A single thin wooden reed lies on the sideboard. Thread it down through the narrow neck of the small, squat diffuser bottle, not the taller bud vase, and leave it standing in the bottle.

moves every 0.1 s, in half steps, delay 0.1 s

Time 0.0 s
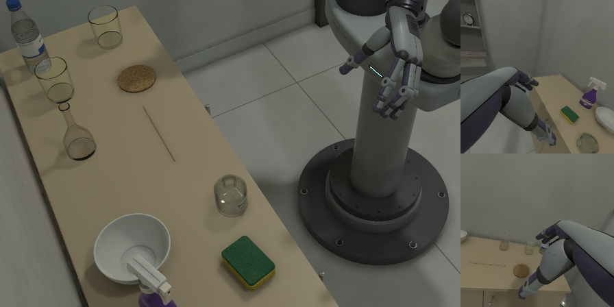C550 R474685560470584454408461489105t516488636i528615637m505616638r482616634 L548688443438571466462510592106t517512636i528385637m505384638r482384634

hold
Lm500501500
Lm500519500r501510502
Lm500542495r504541499
Lm500565476r506569479
Li500501500m500560461r505570459
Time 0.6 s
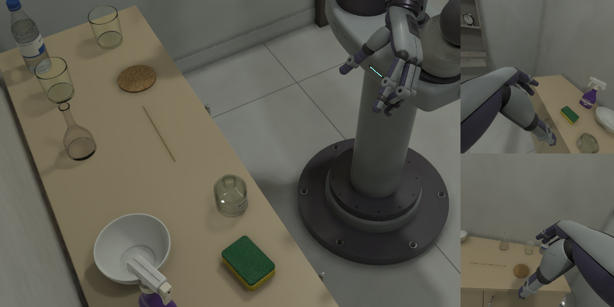C550 R474685560470584454408461489105t516488636i528615637m506616638r482616634 L548688443438571466462510592097t517512636i528385637m506413637r485409636

Lr503543463
Lr501517478
Lm500504494r500505490
Li500501500r500504491
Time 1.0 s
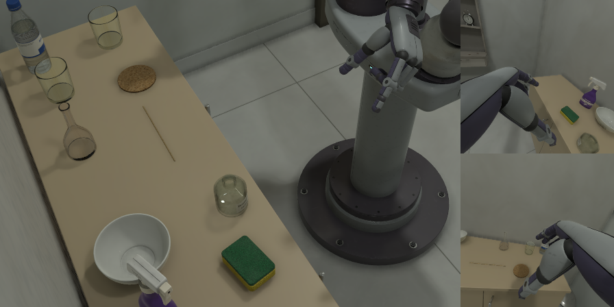C550 R474685560470584454408461489105t516488636i528615637m506616638r482616634 L548688443438571466462510592072t517512636i528386637m505463600r489466597

L489502504500502498500t500494501i499509501
L470504509501506496500t500489501i499514501
L451508516499510494500t500487501i499514501
L438510520499512494500t500488500i499512499
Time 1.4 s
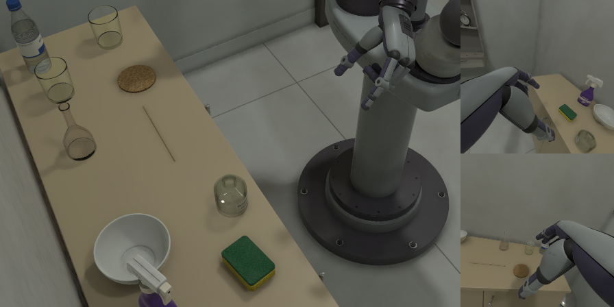C550 R474685560470584454408461489105t516488636i528615637m505616638r482616634 L544688444438572468465511593058t517504637i527397638m506464599r489470589

L425512524499514492500t500490499i499511491
L414516528500516490500t500490493i499511484
L406520531500518488500t500489485i499512478
L399522532498522488500t500487481i499511483
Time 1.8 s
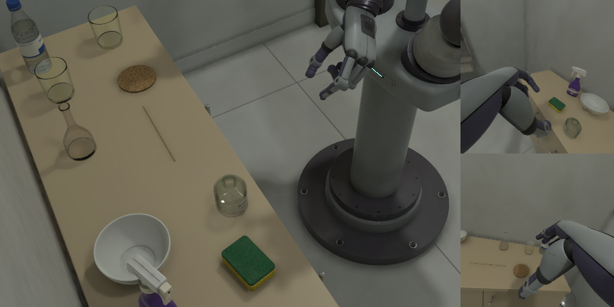C550 R474685560470584454408461489105t516488636i528615637m506616638r482616634 L527692450441576475477514596036t517490634i526412627m506464599r489470588

L399524532498524488500t500489485i499511491
L399526532498524486500t500490490i499510497
L399528532500524486500t500491494i500506499
L402530530500524486500t500490497i500505500
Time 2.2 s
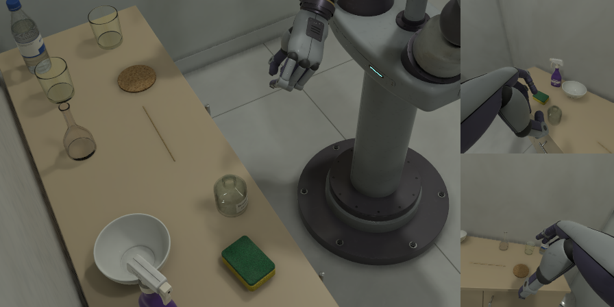C550 R474685560470584454408461489105t516488636i528615637m505616638r482616634 L505697457446583484495516599015t517476615i525425614m506464599r489470588

L402534530498526486500t500496498i500505500
L404536531499526484500t500497499
L404540531499528484500
L406544529499530484500t500498500
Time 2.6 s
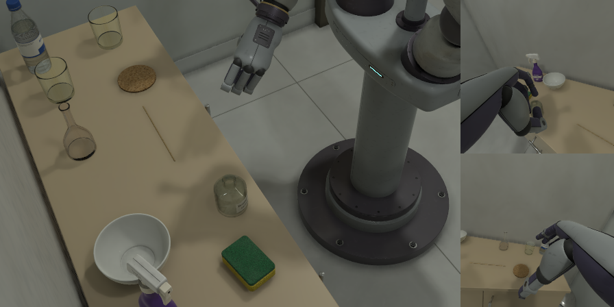C550 R474685560470584454408461489105t516488636i528615637m506616638r482616634 L481706466456590494519516597005t517469613i525431614m506464599r489470588

L408550527499532482500t500501500i500502499m500500499r500500499
L411554526499532480500t501497499i500505497m500502496r500501496
L419558523499532482500t500500499i500501500m500500499r500499500
L426560520499532482500t500499500i500498501m500500501r500500501
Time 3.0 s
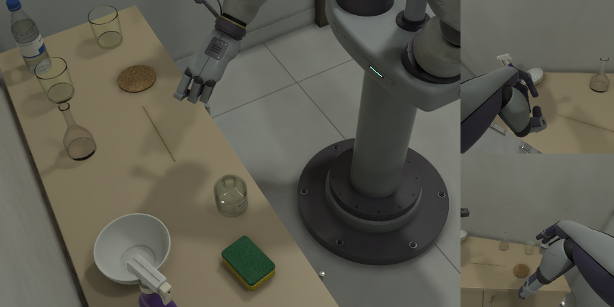C550 R474685560470584454408461489105t516488636i528615637m506616638r482616634 L465717471468595501540513591002t518467612i524434613m506464597r489470586

L434562517499532482500r500499502
L442564517499532482500
L451568514499532482500
L458572509499532480500
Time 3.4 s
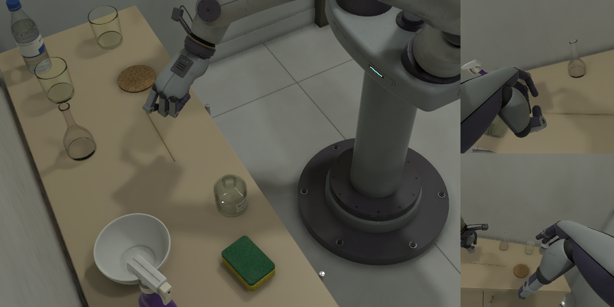C550 R474685560470584454408461489105t516488636i528615637m506616638r482616634 L452730476483598506562506578003t517467612i525431614m505464598r489469588

L468570509499530482500
L477566506499528484500
L483556503500524486500
L490548500500520488500
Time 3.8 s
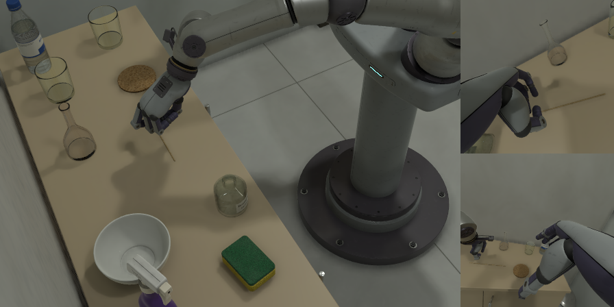C550 R474685560470584454408461489105t516488636i528615637m506616638r482616634 L446745477499600507578496563003t517467612i525431614m506464599r489469588

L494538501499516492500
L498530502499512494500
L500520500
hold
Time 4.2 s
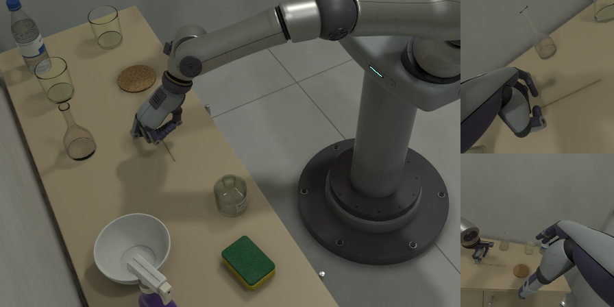C550 R474685560470584454408461489105t516488636i528615637m505616638r482616634 L445753478507600506584491554003t517467612i525431614m505464599r489469588

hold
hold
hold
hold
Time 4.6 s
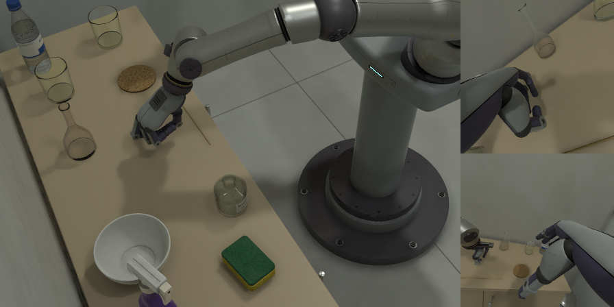C550 R474685560470584454408461489105t516488636i528615637m506616638r482616634 L445754478506600506584491554003t517467612i525431614m506464599r489469588

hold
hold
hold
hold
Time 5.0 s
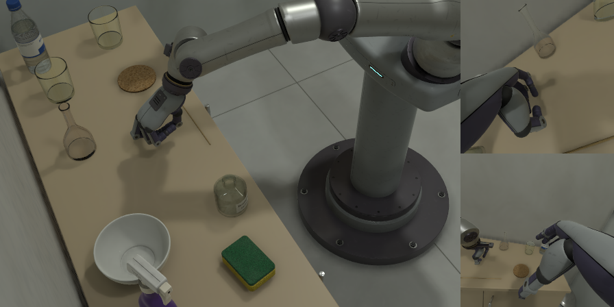C550 R474685560470584454408461489105t516488636i528615637m505616638r482616634 L445754478506600506584492554003t517467612i525431614m505464599r489469588

hold
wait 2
L509500506
L522500512
L533502520
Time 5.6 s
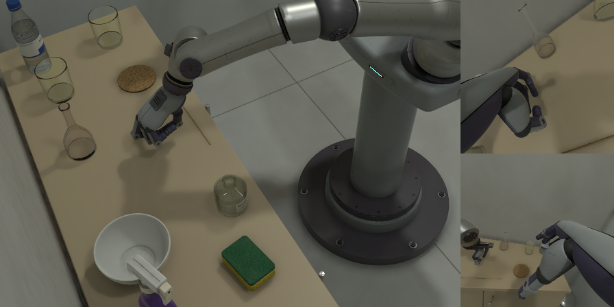C550 R474685560470584454408461489105t516488636i528615637m506616638r482616634 L446754478506600506584491554003t517467612i525431614m506464599r489469588

L541504523500498498500
L546506526
L550510529500498500500
L548516526502498500500
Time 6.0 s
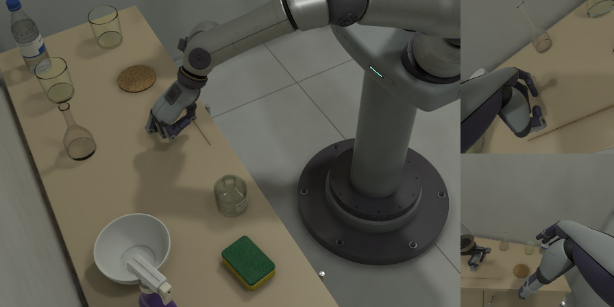C550 R474685560470584454408461489105t516488636i528615637m505616638r482616634 L454754483507600506583491555003t517467612i525431614m506464599r489469588

L541520523
L530522517500498498500
L522524514
L513522506
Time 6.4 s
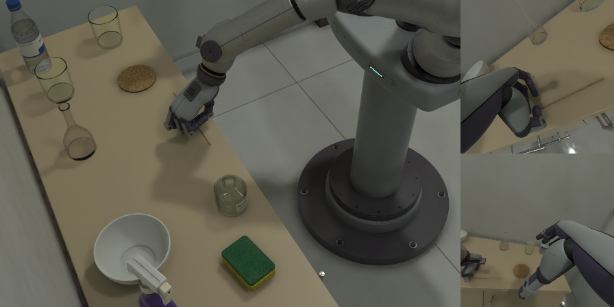C550 R474685560470584454408461489105t516488636i528615637m506616638r482616634 L463758488506600507582491556003t517467612i525431614m506464599r489469588

L506518503
L502512500
L500508500
L500506500
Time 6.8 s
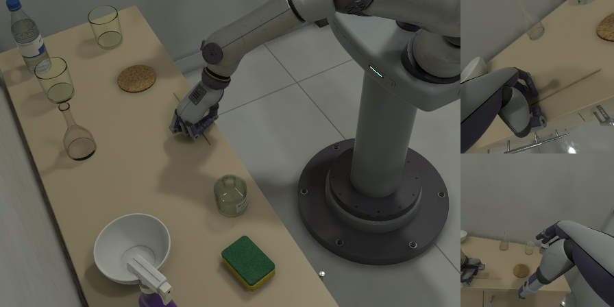C550 R474685560470584454408461489105t516488636i528615637m506616638r482616634 L465762489507600507582491556003t517467612i525431614m505464599r489469588

L500506500
hold
hold
Li500498502
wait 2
Lt500495501i500503502
Lt500495500
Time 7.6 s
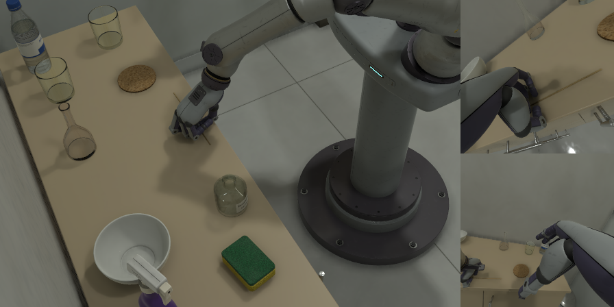C550 R474685560470584454408461489105t516488636i528615637m505616638r482616634 L464763489506600507582491556002t517467613i525433613m505464599r489469588

Li500504501
Lt500497500i500504501
Li500504501
Lt500498500i500504501
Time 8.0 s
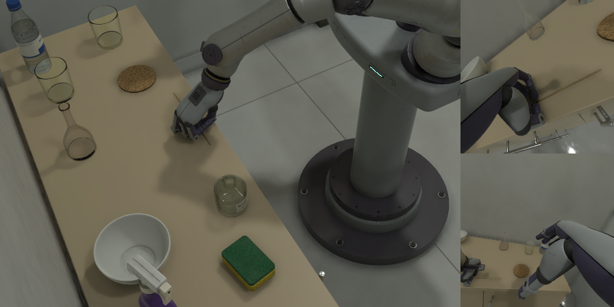C550 R474685560470584454408461489105t516488636i528615637m506616638r482616634 L464763489506600507582491556000t517462613i524438613m506464599r489469588

Lt500497500i500504501
Lt500497500i500504501
Lt500496500i500503501
L500504500i500502501
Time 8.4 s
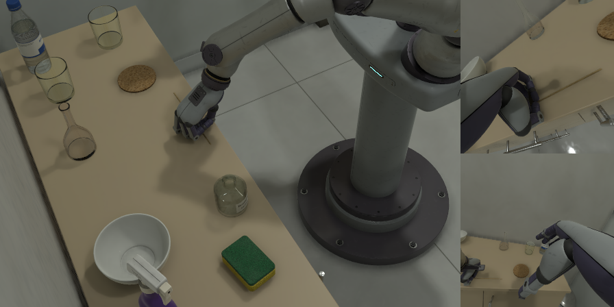C550 R474685560470584454408461489105t516488636i528615637m505616638r482616634 L465763489507600507582491556000t517458613i523444613m506464599r489469588

Lt500497500
Lt500500499i500501500m500500499
Lt501498498i500502499m500501496r500501496
Lt501497497i500503498m500502495r500502495
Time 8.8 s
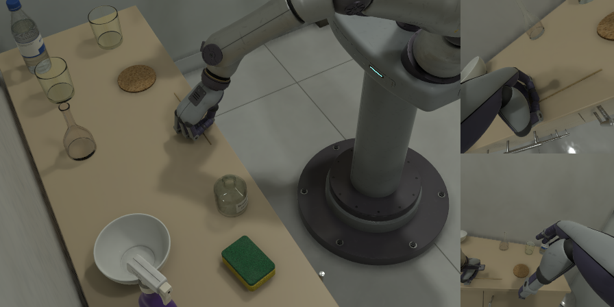C550 R474685560470584454408461489105t516488636i528615637m506616638r482616634 L464763489506600507582491556000t517458613i523445613m506464598r489469588

Lm500502495
Lt501496498i500503499m500502495r500501495
Lm500502495r500501495
L500498500m500502495r500501495
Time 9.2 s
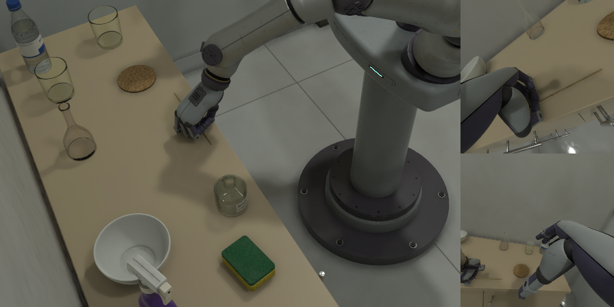C550 R474685560470584454408461489105t516488636i528615637m506616638r482616634 L464763489507600507582491556000t517458613i523445613m506466592r489471582

L500492500m500501495r500501495
L500484500i500504498m500501495r500501495
L500478500m500501495r500501495
L500474500m500501495r500500495
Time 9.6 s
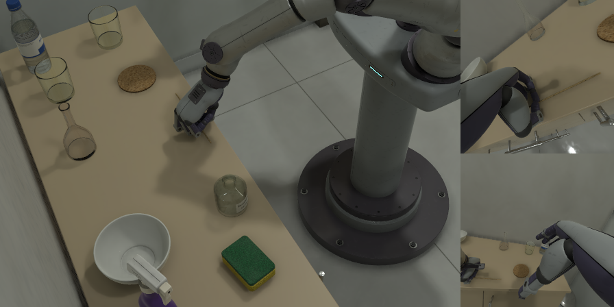C550 R474685560470584454408461489105t516488636i528615637m506616638r482616634 L465761489507600507582491556000t517458613i523445614m505468585r489472576

L500470500t501495497m500501495r500500496
L500468500m500500496
L500472500
L500482500m500499498r500500499
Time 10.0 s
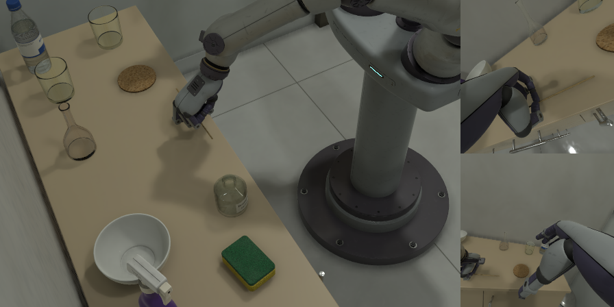C550 R474685560470584454408461489105t516488636i528615637m506616638r482616634 L465754489507600507582491556000t517458613i523445614m506469580r489472571

L500490500
hold
Lt500495497
hold
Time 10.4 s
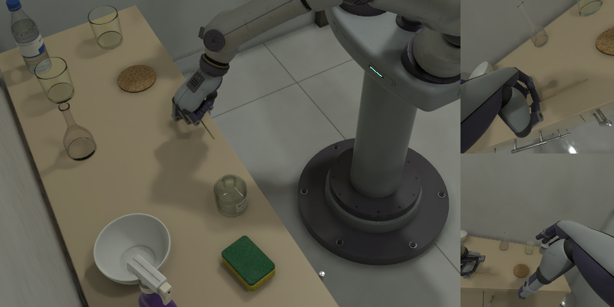C550 R474685560470584454408461489105t516488636i528615637m506616638r482616634 L465753489507600507582491556000t517458613i523445614m506468578r489472570

hold
L500490500494502499500
L500476500488506500500
L500466498484508499500
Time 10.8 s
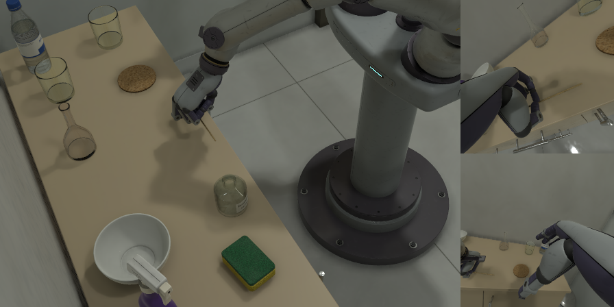C550 R474685560470584454408461489105t516488636i528615637m506616638r482616634 L465751489507600504583492556000t517458613i523445614m506468578r489472570

L501460494480508499500
L502452488476510498500
L505446485472514497500
L508444475470516497500
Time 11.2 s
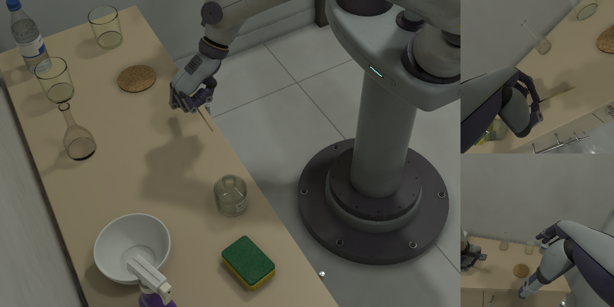C550 R474685560470584454408461489105t516488636i528615637m505616638r482616634 L465742486508599487587500550000t517458613i523445614m505468578r489472570

L511440467468514499500
L513442460468514499500
L513442456468516499500
L514446450468516497500
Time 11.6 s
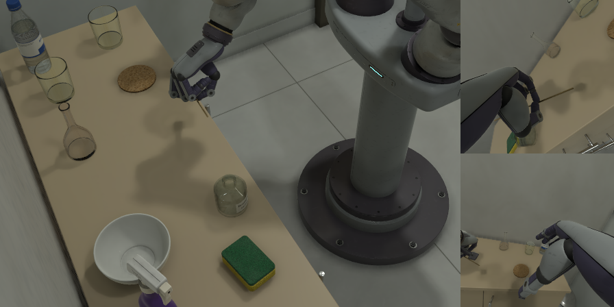C550 R474685560470584454408461489105t516488636i528615637m506616638r482616634 L468729477506593463592509538000t517458613i523445614m506468578r489472570

L515450446468514497500
L518452442466514498500
L518454438466516498500
L518460438468516499500
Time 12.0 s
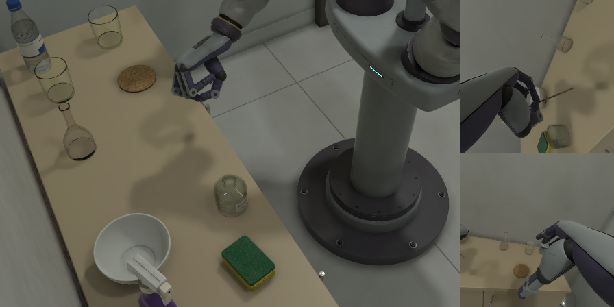C550 R474685560470584454408461489105t516488636i528615637m506616638r482616634 L471717465502581441596516524000t517458613i523445614m505468578r489472570

L519462434468514499500
L519464436468514499500
L519470434468514497500
L519474436468514497500
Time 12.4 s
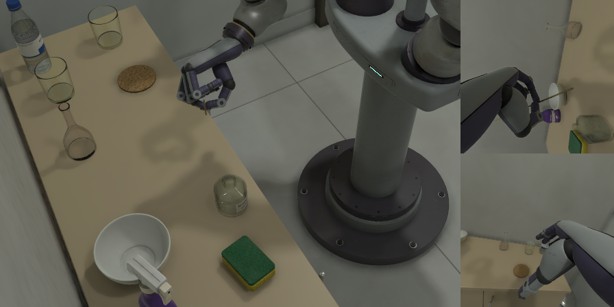C550 R474685560470584454408461489105t516488636i528615637m505616638r482616634 L475707448494562422598518507000t517458613i523445614m506468578r489472570

L519478436466516498500t502496498i500505496
L518484440468516499500
L518488442468514499500
L514492450470512499500
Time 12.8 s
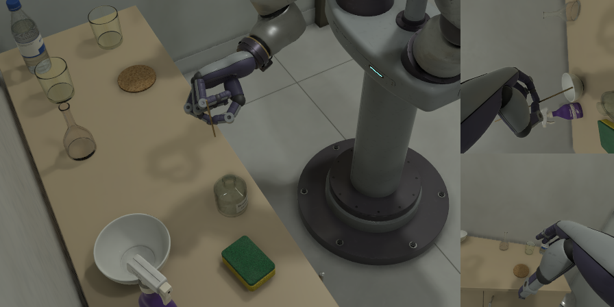C550 R474685560470584454408461489105t516488636i528615637m506616638r482616634 L479703435486545412598517494000t517458613i523445614m506468578r489472570

L513496460474512500500
L509498469478510498500
L508502475482508499500
L505504483486506500500
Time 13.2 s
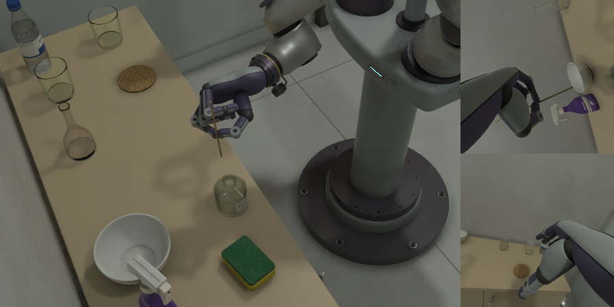C550 R474685560470584454408461489105t516488636i528615637m506616638r482616634 L481702427479528406597514482000t517458613i523445614m505468578r489472570

L504502488490504498500
L501502492494502499500
hold
hold
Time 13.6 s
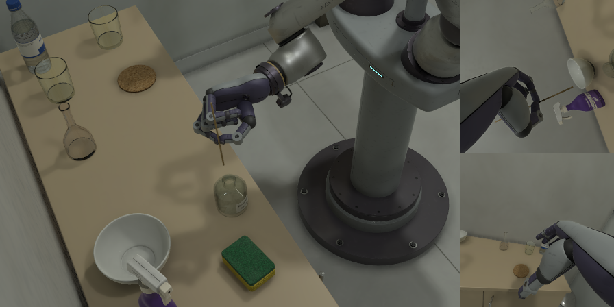C550 R474685560470584454408461489105t516488636i528615637m506616638r482616634 L482702424476522405597512479000t517458613i523445614m506468578r489472570

hold
hold
L501510504502500500500
L503520505
L503530505502500498500
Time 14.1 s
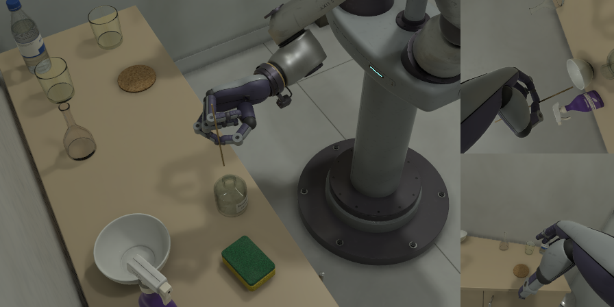C550 R474685560470584454408461489105t516488636i528615637m506616638r482616634 L482703425476523406597513479000t517458613i523445614m505468578r489472570

L503536507505500497500
L503540507
L501542506504500499500
L501538504
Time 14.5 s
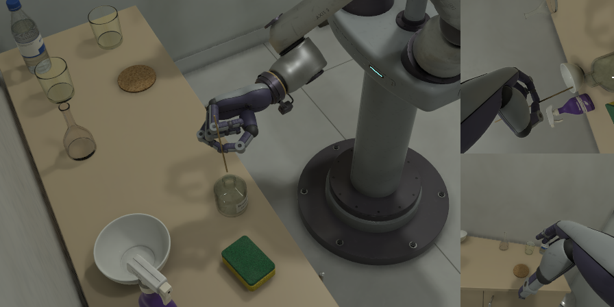C550 R474685560470584454408461489105t516488636i528615637m505616638r482616634 L482711426477526406597512479000t517458613i523445614m505468578r489472570

L501532504
L501530504
L501528504
L501532506
